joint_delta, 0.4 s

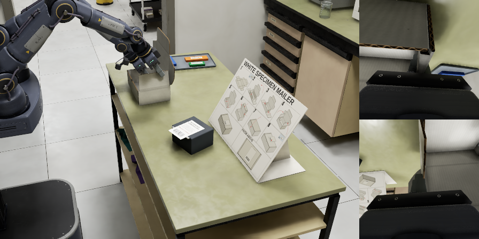R joints -19 52 -13 74 -27 28 26, 688 -107 970, 53 3 -85, -4 100 0, 0. L joints -20 66 -25 75 -10 13 20, 685 132 844, 52 1 -86, -2 100 0, 9. Torso joints 548. Base. Camera 286 -1653 1740, 25 81 -53, 95 -30 0

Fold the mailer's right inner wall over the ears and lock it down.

R467554471481501483557536 L497502495508499482502491 B500500500
